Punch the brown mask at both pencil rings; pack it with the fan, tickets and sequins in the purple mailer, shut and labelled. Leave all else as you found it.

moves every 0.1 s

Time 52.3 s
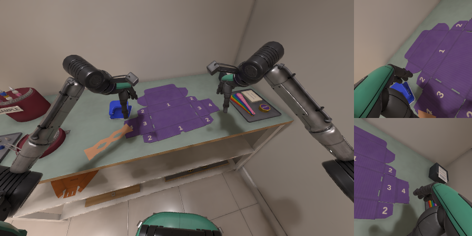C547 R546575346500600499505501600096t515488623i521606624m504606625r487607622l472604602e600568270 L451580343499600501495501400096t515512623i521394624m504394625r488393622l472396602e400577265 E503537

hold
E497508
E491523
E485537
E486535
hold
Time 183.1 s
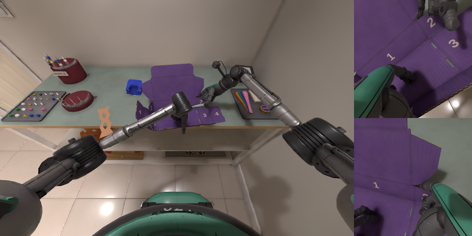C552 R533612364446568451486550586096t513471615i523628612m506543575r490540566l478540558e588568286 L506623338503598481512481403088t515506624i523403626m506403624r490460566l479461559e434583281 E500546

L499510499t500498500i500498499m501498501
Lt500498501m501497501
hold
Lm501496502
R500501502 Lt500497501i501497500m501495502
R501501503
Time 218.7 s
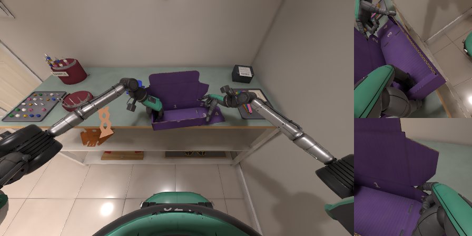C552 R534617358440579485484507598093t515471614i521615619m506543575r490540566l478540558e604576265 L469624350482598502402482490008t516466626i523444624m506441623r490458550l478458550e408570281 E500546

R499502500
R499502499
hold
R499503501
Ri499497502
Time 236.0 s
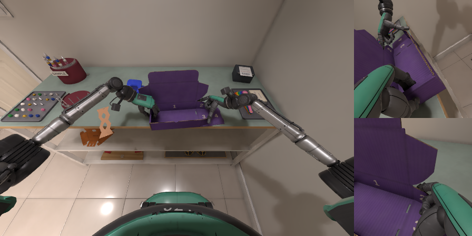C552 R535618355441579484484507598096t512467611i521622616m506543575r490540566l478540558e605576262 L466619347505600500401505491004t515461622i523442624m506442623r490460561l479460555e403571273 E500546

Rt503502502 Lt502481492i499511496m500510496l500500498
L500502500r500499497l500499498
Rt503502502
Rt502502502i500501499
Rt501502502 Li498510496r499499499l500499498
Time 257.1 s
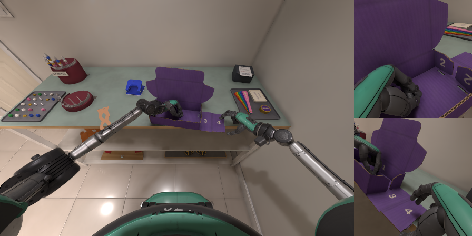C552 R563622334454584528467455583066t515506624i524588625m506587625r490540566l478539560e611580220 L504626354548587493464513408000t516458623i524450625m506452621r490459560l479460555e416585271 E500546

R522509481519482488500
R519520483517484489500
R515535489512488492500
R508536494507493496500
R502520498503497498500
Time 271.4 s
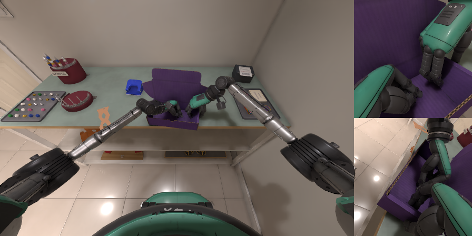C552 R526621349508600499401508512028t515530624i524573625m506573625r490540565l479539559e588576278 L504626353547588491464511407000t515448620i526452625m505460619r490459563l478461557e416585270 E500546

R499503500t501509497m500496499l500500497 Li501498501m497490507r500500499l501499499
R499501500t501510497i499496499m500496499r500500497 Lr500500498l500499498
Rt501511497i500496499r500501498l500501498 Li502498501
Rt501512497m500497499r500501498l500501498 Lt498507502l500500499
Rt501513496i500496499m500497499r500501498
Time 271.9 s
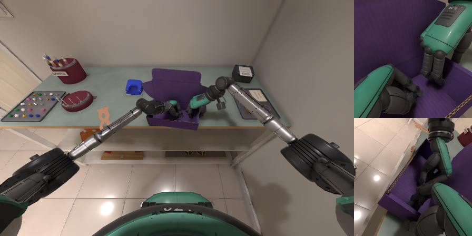C552 R526621349509600499401509512023t515532623i524570625m506570624r490541561l478540555e588577278 L503626353547588491464511407000t515448619i527451625m505460619r490459561l478460555e416584270 E500546

Rt501514496i499495499m500496499 Lr500499499
Rt501515496i499495499m500496499l501500499
Rt501515495i499495499m500496499r500501499 Lt498507503
Rt502517495i500494499m500495499l500501499
Rt502518494i500493499m500494498r500501498l500501499
Rt502519493m499493498
R499500500t502520493i499492498l500500499
R500500500t502521492m499493498l500500499 Lm496490506
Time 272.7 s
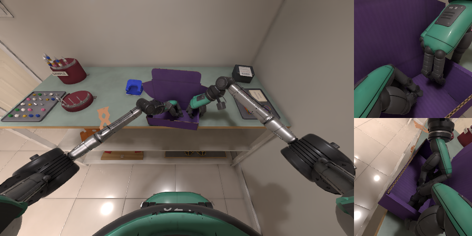C552 R527621349509600499401509512020t515533623i524568625m506569624r490542558l478541553e589577278 L503626353547588491464511407000t515448619i527450625m505460619r490458560l478460555e416585270 E500546

R500500500t502523491i499490497m500491497r499500499
Rt503523491l500500499
R499500500t503524491i499489498m500490497r500501499
Li500499500m496490507
Lt499506502
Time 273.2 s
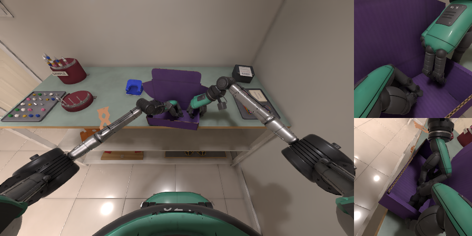C552 R527621349508600499401508512018t515535623i524568625m506568624r490543557l478541552e589577278 L504626353547588491464511407000t515449620i527451625m505460619r490458560l478460555e416584270 E500546

hold
hold
hold
hold
hold
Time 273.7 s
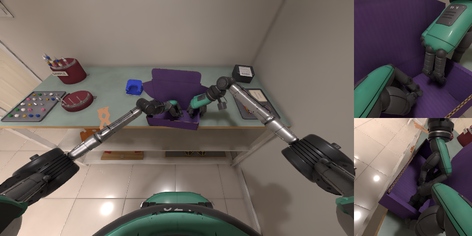C552 R527621349508600499401508512018t515535624i524567625m506568624r490543557l478541552e589577278 L504626353547588491464511407000t515449619i527450625m505460619r490458560l478460555e416585270 E500546

R499501500
R500501500
hold
hold
hold
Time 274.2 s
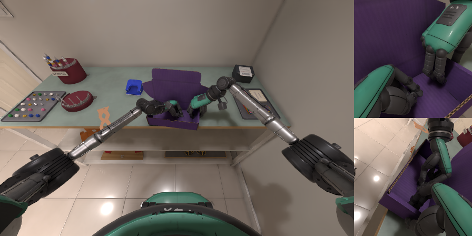C552 R527621349508600499401508512017t515535623i524567625m506568624r490543557l478541552e589577278 L504626353547588491464511407000t515449619i527450625m505460620r490458560l478460555e416585270 E500546

hold
Rt503523490i499489496r499500499l500501499
hold
hold
R500499500
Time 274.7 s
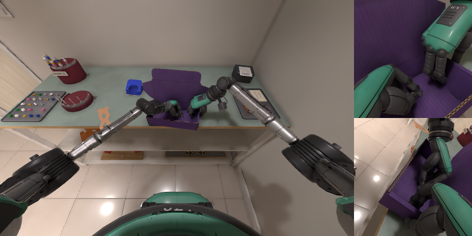C552 R527621349508600499401508512015t515536623i524566624m506566624r489543556l478542551e589577278 L503626353547588491464511407000t515449619i527450625m505460620r490458560l478460555e416584270 E500546

R500498500t503528487i498488496m499489495
Rt504528487i498487496m499489495
R499498500t504529486i498486495m500488495
Ri498486496m500489496
Rt504529486
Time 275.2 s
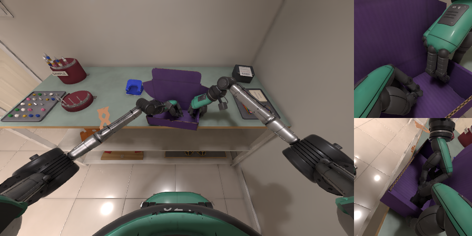C552 R528621349509600499401509512008t515539623i523562623m506561622r489543556l478542551e590576277 L503626353547588492464511407000t515449619i527450625m505460620r490458560l478460555e416584270 E500546

hold
Rt504529485m500493497 Lm497490506
hold
hold
R500499501t503529485
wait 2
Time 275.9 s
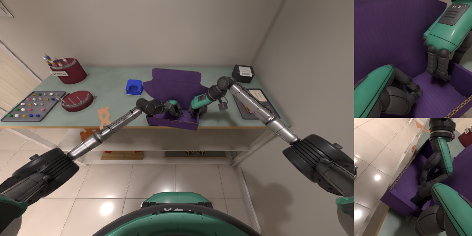C552 R528621349509600499401509512005t515540623i522560623m506560622r489544556l478542551e590576277 L503626353547588492464511407000t515449619i527450625m505460619r490458560l478460555e416584270 E500546

R500499501
Rm499494498
hold
hold
R500504501t502522490i500494498m500497499
R501508501500501502500t501517493i500496499m501500500
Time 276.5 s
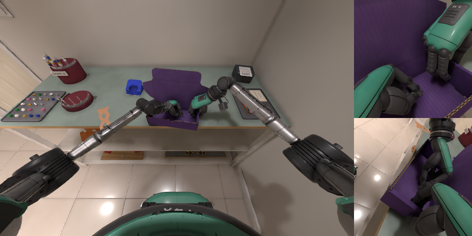C552 R528621349509600499401509512004t515540623i522560623m505559623r489544556l478542551e590576277 L503626353547588492464511407000t515449619i527450625m505460619r490458560l478460555e416584270 E500546

R501511501t500514495i501498500m500502501 Lm497491506
R501514501t500512496i501500500m500503501
R502516500t501511496i500501500m500501500
R502518500t501511496
R503520500t501511496i500501500
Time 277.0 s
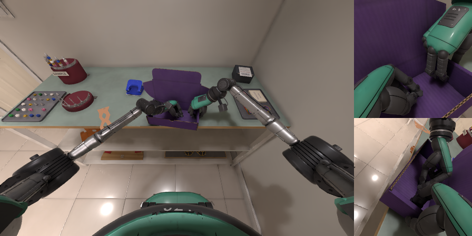C552 R528622350508600502401508512009t516537624i523560624m506561623r489543555l478542551e590577278 L504626353547588492464511408000t515449619i527450625m504459620r490458560l478460555e416585271 E500546

R503521500t501510496i500501500m500501500
Ri500501500
R504520499t500511497r500500502
Rt500511497i500501501
Li499500500
R501502503500500500500 L501502503
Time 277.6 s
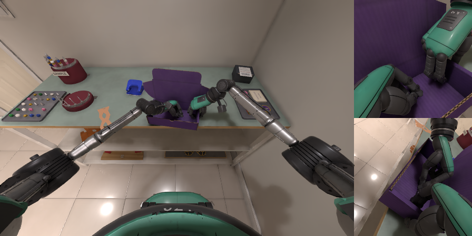C552 R527623351508600503401508512012t516535624i523562624m506562623r490543553l477542551e590577278 L504626353547588492464511408000t515449620i527450625m504458620r490458560l478460555e416585271 E500546

hold
L501502502500500500500m498492505
Rt500511496i500498499m500499500
hold
R500504500498501501500t500511497i500499500 Lt498506502i501500501
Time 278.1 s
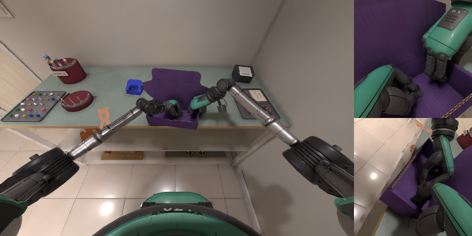C552 R527622350509600504401508512010t516537624i523561624m506562623r490543555l477542551e590577277 L503625353547588492464511408000t515449620i526450625m504458621r490458560l478460555e416584271 E500546

R501511498496501502500
R503520496493501502500
R504522495
R504522495495501500500r500500502
R504522496
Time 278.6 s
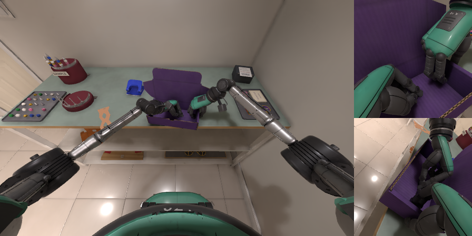C552 R527623351507600501401507512011t515535625i523561624m506561623r490543553l477542551e589577278 L504625354547588492464511408000t515450620i527450625m504457621r490458560l478460555e416585271 E500546

hold
hold
hold
R502513498496501497500 L500481501
R499506500497501494500 L497459501t498505501
R498504501t501512496i500499499m500499500 L487448502m499496502
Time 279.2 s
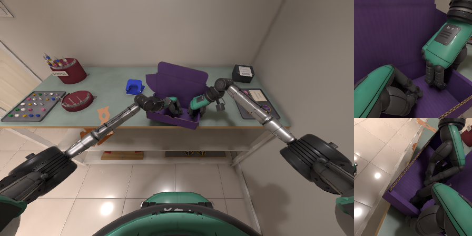C552 R527623350513599500402512512008t515539624i523562625m506561623r490543554l477542551e588577278 L503617353547588492464511407000t515451620i527451625m503453624r490458560l478460555e414583271 E500546

R498500501t501509497i500497499 L475453499m500498501
R500501499499500500500 L463460497
R501501499 L456468496
R504501499499498500500t500508497 L451475497
R508501499499496501500 L449479496
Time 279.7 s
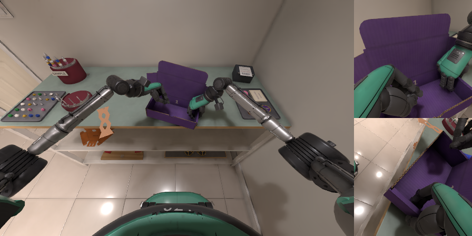C552 R527623350514599499402514511008t516539624i524563625m506561623r490544555l477542551e588576279 L484597351547588492464511407000t515452620i527451625m503453624r490458560l478460555e400574267 E500546

R511501499499495501500 L448483495
R511501499499495500500i499496499 L447486495
R511501499500495500500m500498500 L446489495m500499500e473478477
R511501500500494500500 L450490495
R510501500499494500500 L469493497
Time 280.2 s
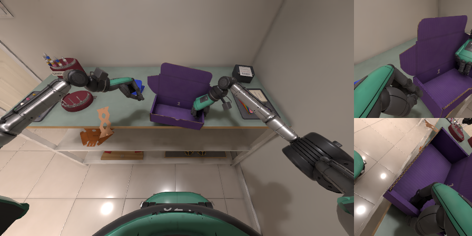C552 R533623349513599501401513501008t515539624i523563625m506561624r490544555l477542551e589575278 L456590348547588492464511407000t515452620i527451625m503452624r490458560l478460555e385563256 E500546

R510501499499495500500 L489497499
hold
hold
hold
hold
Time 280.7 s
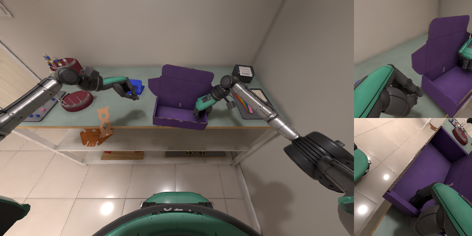C552 R535623349513599501401513497008t515539624i523562624m506561624r490544555l477542551e590575278 L453589348547588492464511407000t515452620i527451625m503452624r490458560l478460555e384562255 E500546

Lt499505502i502494502
Lt498517505i503484503m500504494
Lt497533506i499463503m499510479r500501502
Lt496550503i495455500m501508462r500502503l500500502
Lt497544498i492461496m500500461r500501505
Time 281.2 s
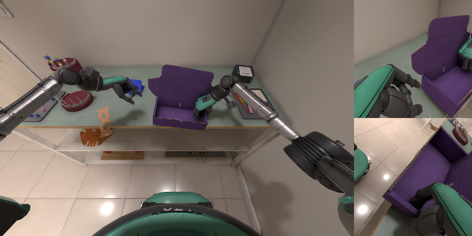C552 R535623349513599501401513497008t515539624i523562624m506561624r490544555l477542551e590575279 L453589348547588491464511407027t512483626i526420629m504463600r490460562l478460556e384562255 E500546

Lt502529496i494476495m500496477
Lt503513497i496486496m501497492l500500502
Lt504506499i496491497m501498497
Lt501502500i496495498m501498497
hold
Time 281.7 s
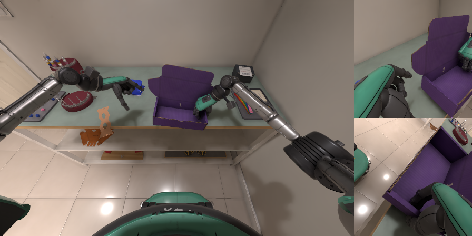C552 R535623349513599501401513497008t515539624i523562624m506561624r490544555l477542551e590575279 L453589348547588491464511407072t515513622i518395624m505458576r490460566l478460559e384562255 E500546

Ll501501501
Rt501508498m500497499 Li499500500
Li499500500m501500500
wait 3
L509493504508500496500t501488502i500505502
L517486508516500493500t501483502i500511502
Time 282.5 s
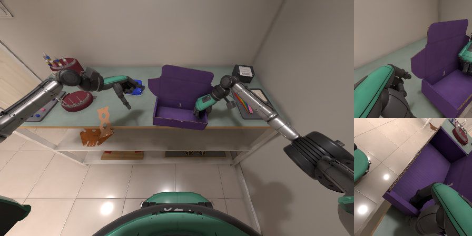C552 R535623349513599501401513497008t515539624i523562624m506561624r490544555l477542551e590575278 L455588349549587495464515408069t515510623i515396624m506457575r490460566l479461560e384563254 E500546

L519483509519499492500t500484501i499511501
L517482508520498492500t500488500i500512500
L513483506520496492500t500488500i500510500
L508485505519493493500t500485500i500511500
L503488504518491495500t500486500i500511500
